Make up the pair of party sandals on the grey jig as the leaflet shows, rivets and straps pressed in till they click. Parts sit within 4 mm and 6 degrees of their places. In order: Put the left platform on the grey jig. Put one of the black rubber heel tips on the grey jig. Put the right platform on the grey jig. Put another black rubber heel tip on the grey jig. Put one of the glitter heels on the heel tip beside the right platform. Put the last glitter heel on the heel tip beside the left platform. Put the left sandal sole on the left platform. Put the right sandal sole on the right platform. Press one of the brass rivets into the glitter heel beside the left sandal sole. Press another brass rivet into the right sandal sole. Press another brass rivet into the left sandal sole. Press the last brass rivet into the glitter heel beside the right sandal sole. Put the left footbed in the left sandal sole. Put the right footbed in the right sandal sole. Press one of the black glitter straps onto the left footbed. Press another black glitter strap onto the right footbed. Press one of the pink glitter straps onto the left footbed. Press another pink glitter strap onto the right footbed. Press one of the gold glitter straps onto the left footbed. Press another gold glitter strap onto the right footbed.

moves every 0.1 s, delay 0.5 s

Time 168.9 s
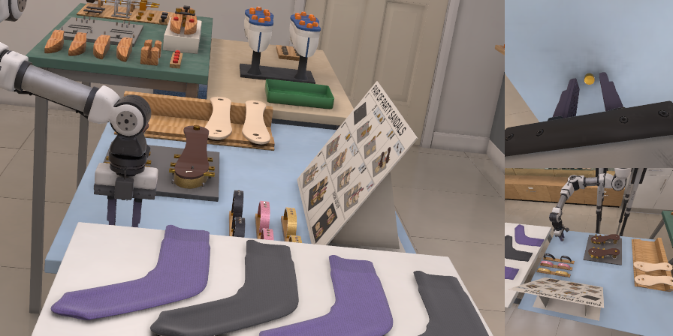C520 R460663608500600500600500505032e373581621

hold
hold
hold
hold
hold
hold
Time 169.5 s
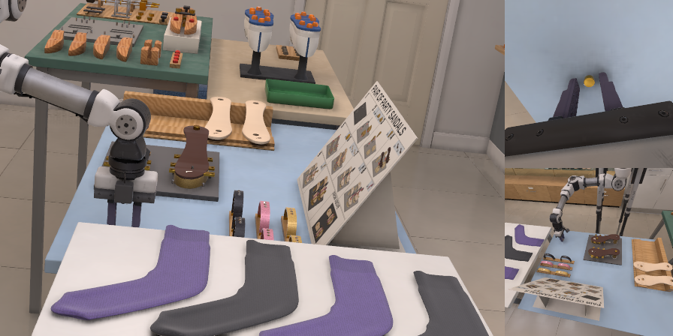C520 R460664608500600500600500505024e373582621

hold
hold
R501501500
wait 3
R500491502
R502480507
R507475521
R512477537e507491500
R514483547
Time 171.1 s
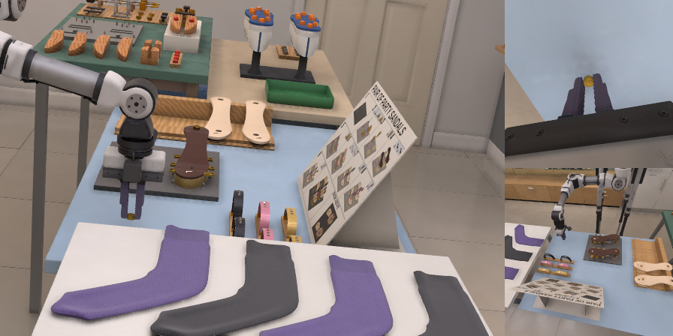C520 R463655617500600499600500505015e374578621

R516491552
R515492552e531501509
R515494552
R516495552
R516499551
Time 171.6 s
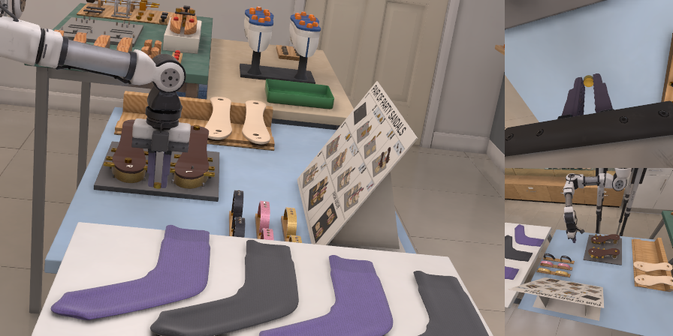C520 R472649645500600499600500505015e385574622

R514505547
R509513531
R504516514
R502511504
hold
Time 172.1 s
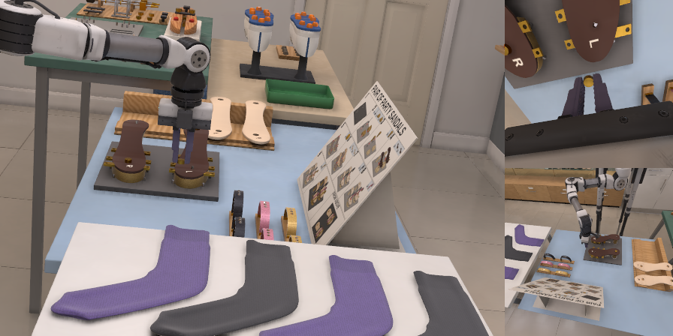C520 R481646673500600499600500505015e403574628

hold
hold
hold
R500502500
R500504500
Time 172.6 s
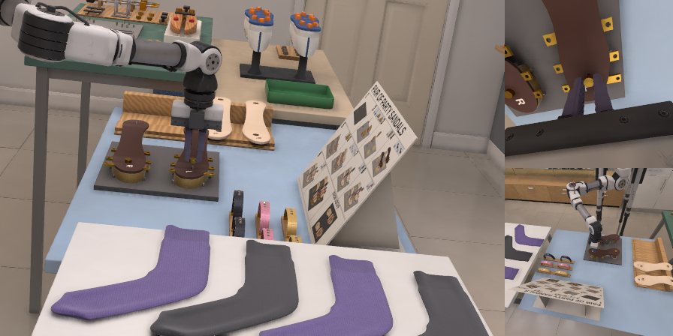C520 R485651687500600500600500505015e414577633

R500505500
R500504499
R500504500
R500504500
R500505500
R500505500
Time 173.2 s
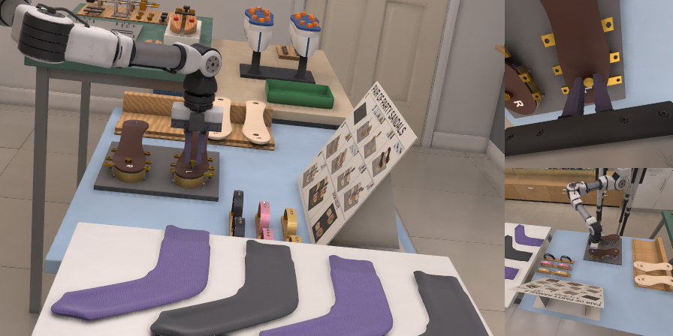C520 R485652687500600500600500505015e414577633

R500505500
R500506500
R500506500
hold
hold
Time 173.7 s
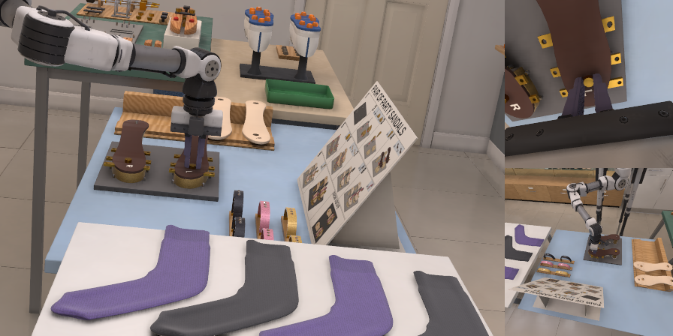C520 R485654687500600500600500505015e414578633

R500502500
R500499500
R500498500
hold
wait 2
R500501500
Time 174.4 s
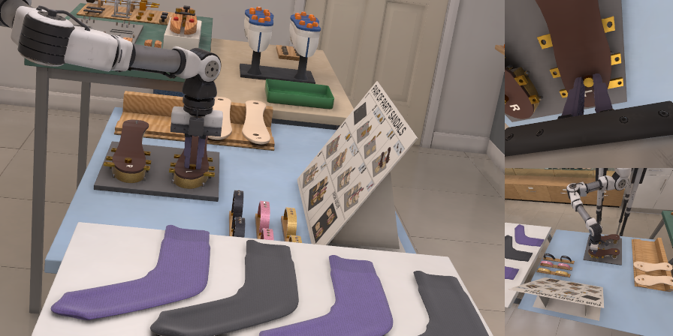C520 R485654687500600500600500505015e414579633

R500501500500500500514
R500501500
hold
hold
hold
hold
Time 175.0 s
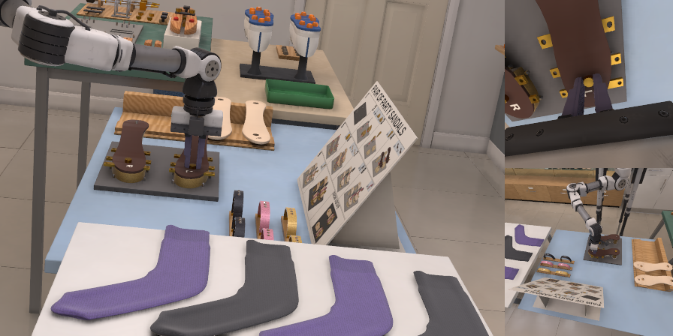C520 R485654687500600500600500505015e414578633

R500499500
R500491500
R499482499
R493473495
R488468492
R487477493e487491493
